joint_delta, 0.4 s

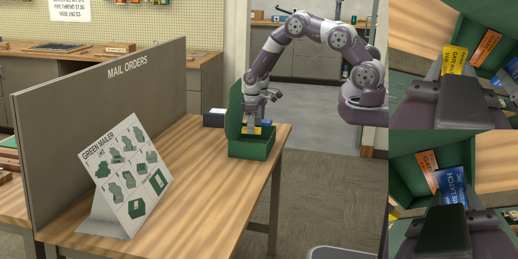R joints -15 51 10 90 0 29 15, 488 -74 116, 0 0 -100, 0 -100 0, 55. L joints -10 40 25 83 0 33 19, 488 112 137, -1 1 -100, 14 -99 -1, 49. Torso joints 790. Base. Camera 146 1825 752, 31 -89 -34, -95 -33 -1

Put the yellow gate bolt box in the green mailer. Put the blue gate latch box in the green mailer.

R498497501503495496507497 L444551494456501500473497 B500500500
